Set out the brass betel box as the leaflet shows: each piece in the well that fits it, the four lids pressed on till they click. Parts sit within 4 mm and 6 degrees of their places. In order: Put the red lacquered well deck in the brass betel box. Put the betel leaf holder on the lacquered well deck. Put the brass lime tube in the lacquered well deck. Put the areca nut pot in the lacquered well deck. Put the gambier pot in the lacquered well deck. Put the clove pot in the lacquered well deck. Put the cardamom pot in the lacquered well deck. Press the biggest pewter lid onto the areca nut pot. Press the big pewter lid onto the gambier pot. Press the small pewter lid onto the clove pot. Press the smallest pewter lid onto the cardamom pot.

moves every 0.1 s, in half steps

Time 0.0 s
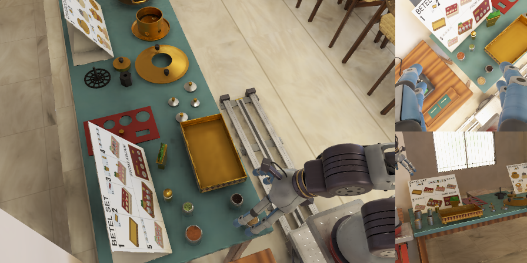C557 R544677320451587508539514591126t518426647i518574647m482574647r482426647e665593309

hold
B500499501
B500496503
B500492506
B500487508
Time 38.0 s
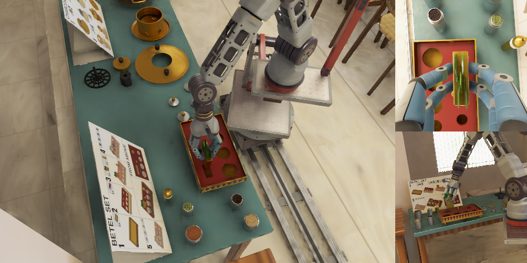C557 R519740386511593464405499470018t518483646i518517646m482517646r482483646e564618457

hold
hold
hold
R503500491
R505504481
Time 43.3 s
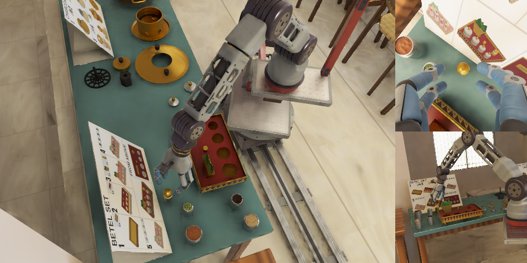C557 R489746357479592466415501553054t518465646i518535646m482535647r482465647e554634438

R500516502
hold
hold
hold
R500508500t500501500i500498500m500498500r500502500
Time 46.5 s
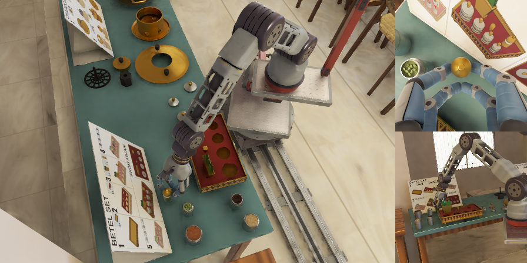C557 R489759359478591466416500554026t518479646i518521646m482506642r482494642e550640434

R503424506t500515495i500478492m500495498r500505498
R510412527500498500500i500479492m500496498
R519418554t501513495i500481493m500498499r500503499
R530444582500498500500t501511496i500483494m500499500r500501500
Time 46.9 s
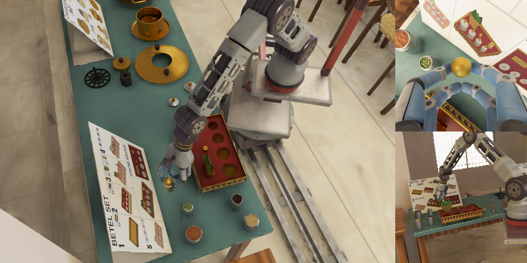C557 R490745362478591465415500553026t518480647i518522647m482506642r482494642e556630442

R537474599500496500500i500484495m500501500r500499500
R538492609t500510497i500485495r500499500
R538498609500496500500m500501500r500499500
R538500609502496500500
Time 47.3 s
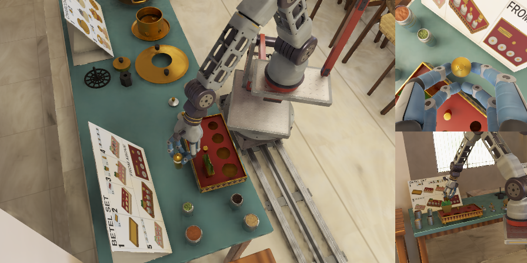C557 R498740385478591464414500551027t519479647i518522647m482508642r482492643e563619456

R538502611502496500500
R538500611502496498500
R540500611500496498500
R538500609500496500500
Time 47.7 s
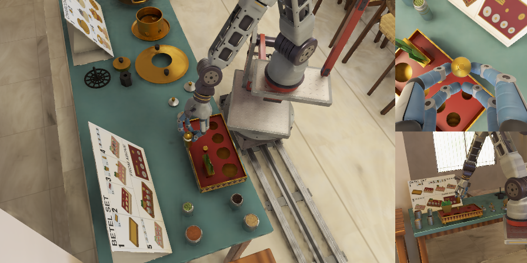C557 R505740405480591464413500549027t519479647i518522647m482508642r482492643e569612469

R538502607502496500500
R534506598502496500500
R530510582
R519518552502498500500
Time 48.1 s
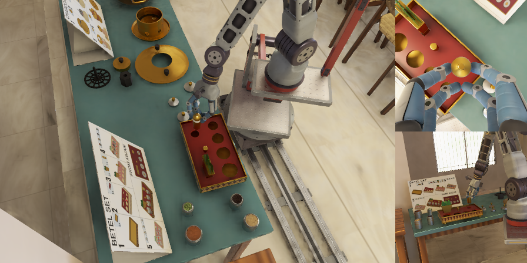C557 R513741428481591463412500547027t519479647i518522647m482508642r482492643e575608479

R508522525
R501518506
R502506502
hold
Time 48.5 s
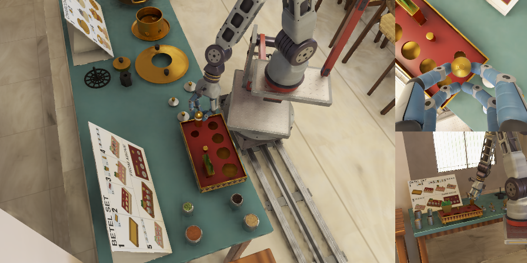C557 R514744431481591464411500546027t519479647i518522647m482508642r482492643e574608479

hold
R494502491
R491504479
R487512468
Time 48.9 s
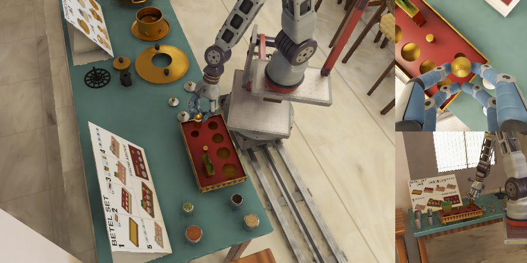C557 R513744429481591464411500546027t519479647i518522647m482508642r482492643e572609478

R486518466
R490528475
R496530490
R500528498i501486495
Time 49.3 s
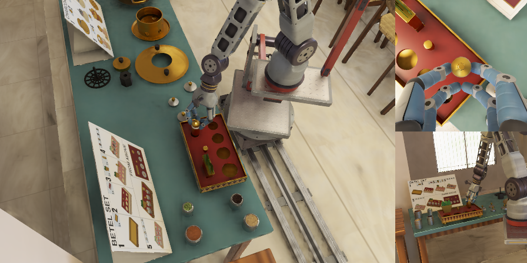C557 R511749425481591464411500546027t519479647i518522647m482508642r482492643e567612473

R500520500
R500510500
hold
hold
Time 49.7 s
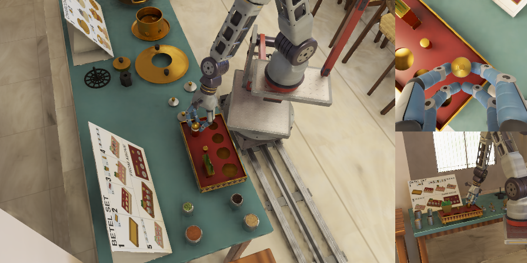C557 R511752424481591464411500546027t519479647i518522647m482508642r482492643e565613471

R500512500
R500522500
R500526500
R500522502t500508497i501489497
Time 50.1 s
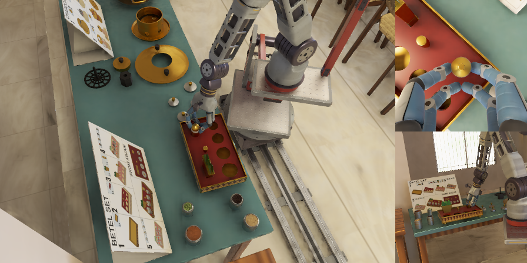C557 R511756424481591464411500546027t519479647i518522647m482508642r482492643e562615470

Rt500503499i500496499
Rt500499500i500501500
R500502500m500501500r500499500
Rt500499500i500501500m500502500r500498500
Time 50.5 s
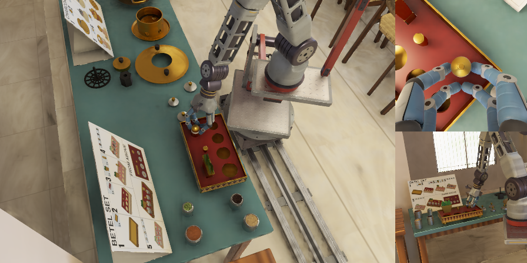C557 R511757425481591464411500546030t519477647i518523647m482508642r482492643e560616469

Rt500499500i500501500
Rt500497500i500503500m500504501r500496501
Rt500494500i500506500m500511502r500489502
Rt500494500i500507500m500516503r500484503
Ri500504500m500515503r500485503
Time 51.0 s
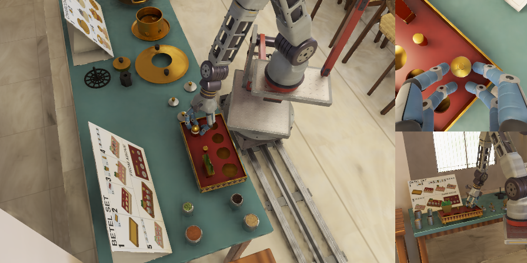C557 R511758425481591464411500546041t519472647i518528647m482518644r482482644e560616469

Rt500499499i500501499m500510502r500490502
Rm500506501r500494501
Ri500499500m500503501
hold
hold
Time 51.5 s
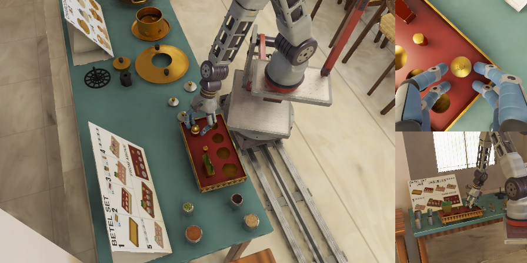C557 R511758425481591464411500546042t519471646i518529647m482528646r482472646e560616469

R500488500m500501500
R500472500
R500448500m500501500
R500432498t500499500i500501500m500502500r500498500
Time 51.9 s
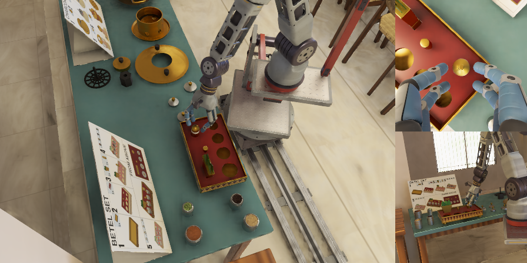C557 R511750424481591464411500546042t519471646i518529647m482529646r482472646e565613471

R502418486t500495500i500505500m500505500r500495500
R501412467t500492500i500508500m500508500r500492500
R500424441502502498500t500490500i500511500m500510500r500489500
R500452411504504497500t500490500i500511500m500511500r500489500
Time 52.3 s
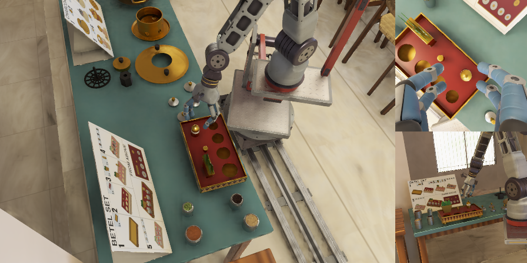C557 R511734416481592465412500547059t519462646i518537647m482537646r482463646e576608476

R500478389506504497500
R501492380504502497500
R499498381504502497500r500498500
R501500380504504497500
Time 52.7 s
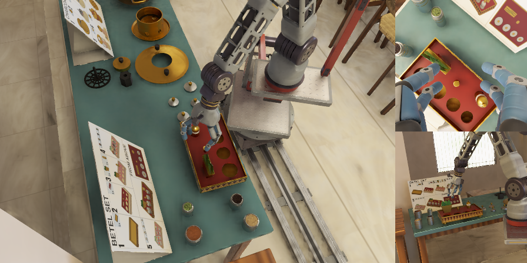C557 R512732392482593469413499548070t519457646i518543647m482543646r482457646e574612465

R501498380504504497500
R501500380504504497500
R498500379
R500500378502502498500
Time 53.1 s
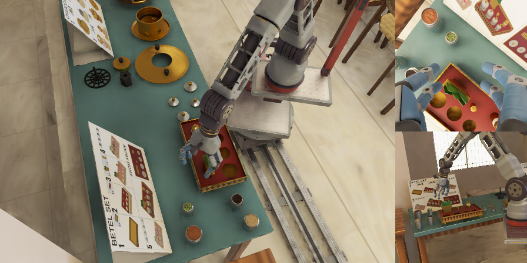C557 R512732370483594472414499550070t519457646i518543647m482543646r482457646e570619450

R501500380503502495500
R501500380503502495500
R499502381504504497500
R501504382
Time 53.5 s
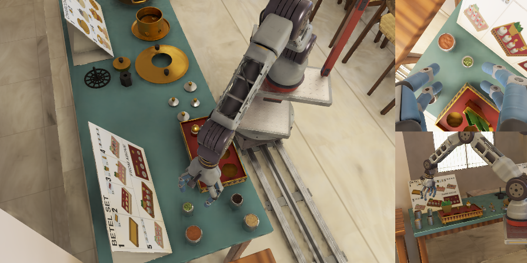C557 R512733343485596476415500553070t519457646i518543647m482543646r482457646e566631433

R500520387502502498500
R499542397502502498500
R499568419502502498500
R502580449
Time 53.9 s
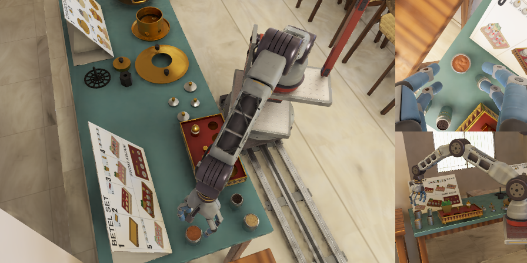C557 R513742324486597478416500554070t519457646i518543647m482543646r482457646e563648418

R500574476500500500500
R500554490
R500530498
hold
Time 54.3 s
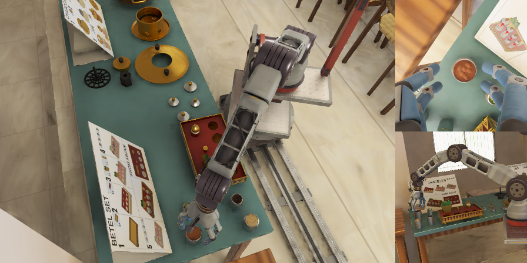C557 R513752321486597478416500554070t519457646i518543647m482543646r482457646e562656413

hold
hold
hold
R496510501t500504500i500497500m500496500r500504500
R492522501t500505500i500495500m500495500r500505500
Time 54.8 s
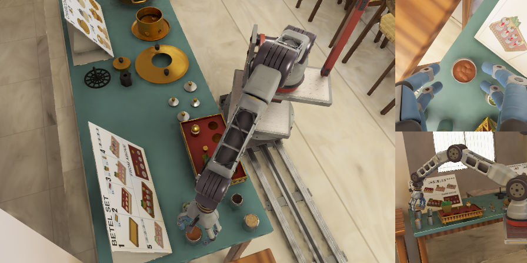C557 R512754322486597478416500554068t519459646i518542647m482542646r482458646e562656413

R488538502t500505500m500495500r500505500
R490544502t500501500i500498500m500498500r500502500
R494542499t500505500i500493499m500493499r500507499
R498532500t500501500i500499500m500499500r500501500
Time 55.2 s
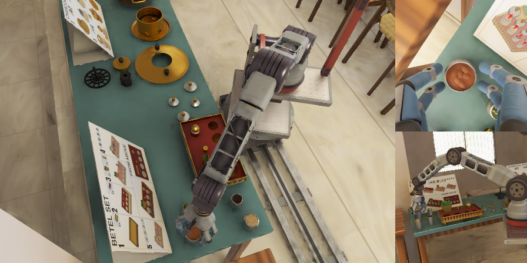C557 R511762322486597478416500554057t519463646i518537646m482536646r482464646e560660411

R500516500t500503500i500495500m500495500r500505500
R500504500t500499501i500501501m500502501r500498501
Rt500499500i500501500
Rt500501500i500498500m500499500r500501500
Rt500505500i500494500m500494500r500506500
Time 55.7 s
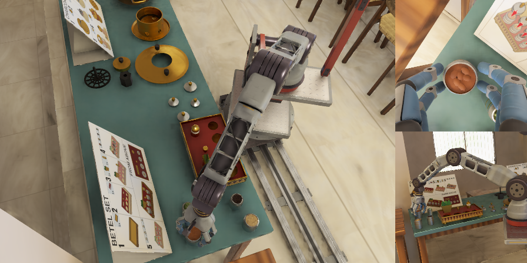C557 R510763322486597478416500554055t519464646i518535647m482536647r482464647e559661411

Rt500509500i500491500m500490500r500510500
Rt500510500i500495500m500490500r500510500
Rt500499500i500499500m500495500r500505500
Rt500502499i500495499m500497499r500503499
Rt500506498i500489497m500491497r500508497
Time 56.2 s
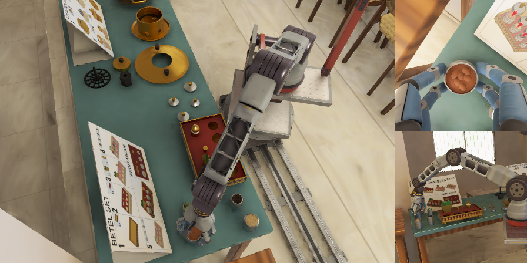C557 R510763322486597478416500554047t519469647i518531647m482529647r482471647e559661411

Rt500512497i500483496m500486496r500514496
Ri500483496m500485496r500516496
R500500500
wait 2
R500488500
R502474502500502500500
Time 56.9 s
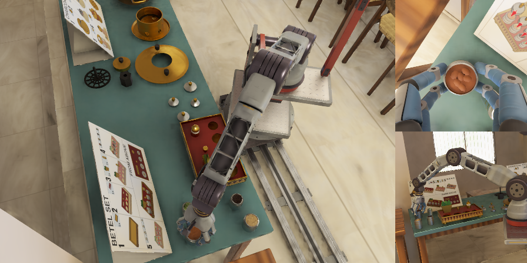C557 R510762322486597478416500554044t519470646i518530646m482528646r482472646e559661411

R510452513498504500500
R519436527500508500500
R530420546500514500500
R540418558500518500500
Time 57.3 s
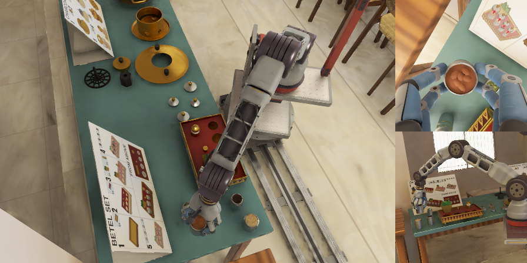C557 R515749329484596479420500560044t519470646i518530646m482528646r482472646e563650416

R548426571500520500500
R554444580502522500500
R559464588502524500500
R564480591502526500500
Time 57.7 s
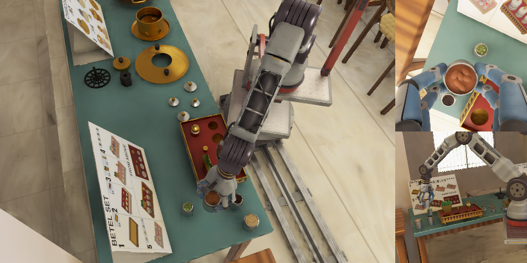C557 R526738346481596481430500572044t519470646i518530646m482528646r482472646e572632429

R566492593500528500500
R564496593500528498500
R564498595502526498500
R564500595502526500500
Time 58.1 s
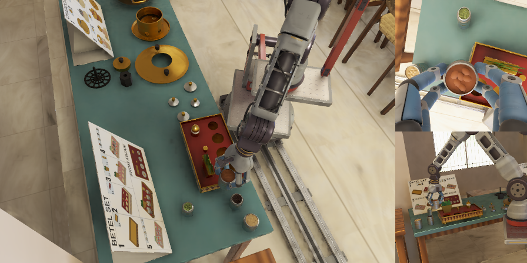C557 R539738365478596485445500584044t519470646i518530646m482528646r482472646e581620441

R566500595502528500500
R563504589502528500500
R553518576502522498500
R540532558500516498500
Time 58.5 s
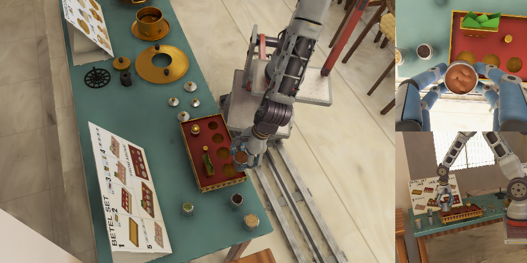C557 R551740383476596489461500592044t519470646i518530646m482528646r482472646e588613452

R522536533500510500500
R508528511
R502518500
R500506500
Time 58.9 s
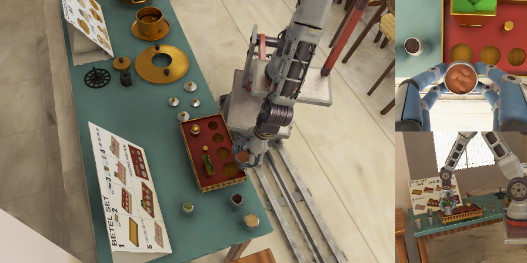C557 R552745385475596490464500593044t519470646i518530646m482528646r482472646e589614450

hold
hold
R489500496
R476502492
R459506486
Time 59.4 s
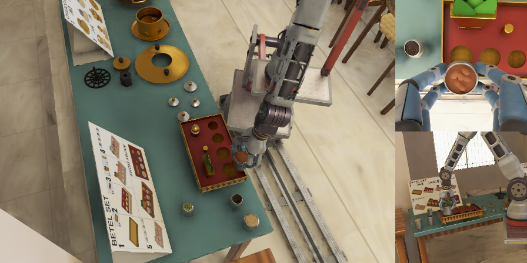C557 R550746384475596490464500593044t519470646i518530646m482528646r482472646e587614449

R453512483
R463524486
R481532493
R496530499500500500500
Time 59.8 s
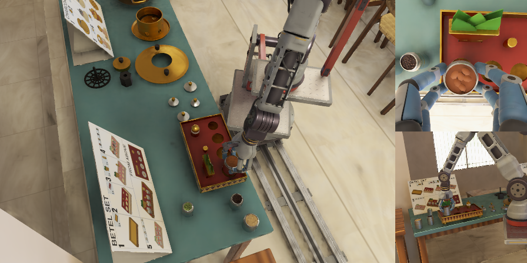C557 R543750382476597490464500593044t519470646i518530646m482528646r482472646e583618445

R500524500
hold
R500504500
hold
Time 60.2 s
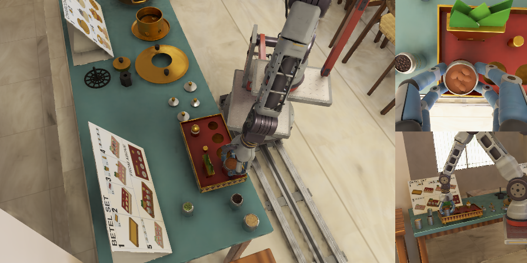C557 R543754382476597490464500593044t519470646i518530646m482528646r482472646e582619442

hold
R500510500
R500520500
R500526500
R500522500t499508498i501488497m501489497r501511497
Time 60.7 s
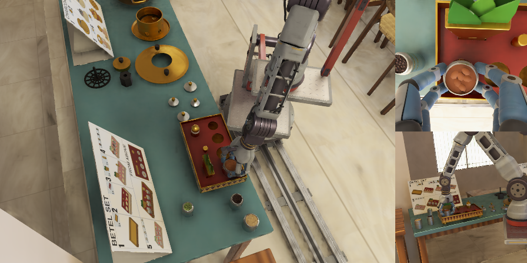C557 R543757382476597490464500593044t519470646i518530646m482528646r482472646e581621440

R500514500t500503499i500496499m500496499r500504499
R500504500t500499500i500501500m500501500r500499500
R500504500
Rt500499500i500501500m500501500r500499500
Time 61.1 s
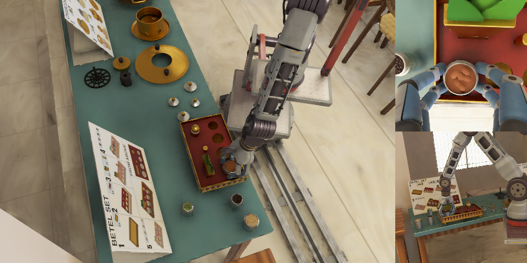C557 R543758382476597490464500593047t519468646i518531647m482528646r482470646e580621439

Ri500501500m500502500r500499500
Rt500497500i500503500m500504501r500497500
Rt500496500i500504500m500506501r500495501
Rm500506501
